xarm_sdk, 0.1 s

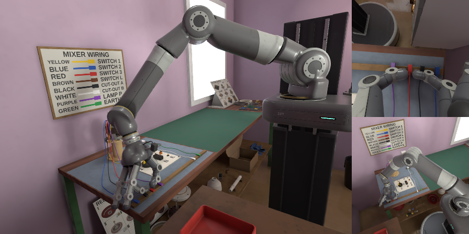R 495 -354 18, -2 38 -93, 99 11 3, 8, tips 0 -17 158, 30 124 157, 0 15 160, -30 124 157. Base. Camera 865 135 424, -71 -66 -25, -67 74 -7
arm.set_servo_cartesian([495.2, -354.1, 17.6, 178.4, -22.1, 96.9])
arm.set_gripper_position(47)
arm.move_thumb(0.0, -16.9, 158.2)
arm.move_index(30.3, 124.5, 157.0)
arm.move_middle(0.0, 14.8, 160.0)
arm.move_ring(-30.3, 124.4, 156.9)
base.move(0.0, 0.0, 0.0)

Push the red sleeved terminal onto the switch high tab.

arm.set_servo_cartesian([495.2, -353.8, 17.9, 178.5, -22.1, 96.9])
arm.set_gripper_position(6)
arm.move_thumb(0.0, -12.4, 158.2)
arm.move_index(30.3, 124.5, 156.9)
arm.move_middle(0.0, 10.3, 160.0)
arm.move_ring(-30.3, 123.9, 157.1)
base.move(0.1, 0.0, 0.0)
